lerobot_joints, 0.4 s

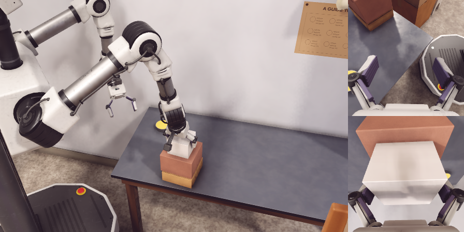R joints 125 2 112 104 -12 -143, 555 -210 174, 26 21 -94, -63 78 0, 96. L joints 114 1 117 85 -52 -3, 429 82 168, -8 -80 -60, -99 10 0, 96. Torso joints 507. Camera 30 -1159 1170, 36 69 -62, 88 -48 -2
{"right_j1.pos": 125.0, "right_j2.pos": 1.8, "right_j3.pos": 112.4, "right_j4.pos": 103.8, "right_j5.pos": -12.2, "right_j6.pos": -143.1, "right_grip.pos": 100, "left_j1.pos": 114.1, "left_j2.pos": 1.4, "left_j3.pos": 116.6, "left_j4.pos": 84.8, "left_j5.pos": -52.2, "left_j6.pos": -3.4, "left_grip.pos": 100, "t1.pos": 507.1}

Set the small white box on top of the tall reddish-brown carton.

{"right_j1.pos": 129.2, "right_j2.pos": 2.3, "right_j3.pos": 114.4, "right_j4.pos": 93.0, "right_j5.pos": -11.5, "right_j6.pos": -132.5, "right_grip.pos": 100, "left_j1.pos": 114.1, "left_j2.pos": 1.4, "left_j3.pos": 116.6, "left_j4.pos": 84.8, "left_j5.pos": -52.2, "left_j6.pos": -3.4, "left_grip.pos": 100, "t1.pos": 507.2}
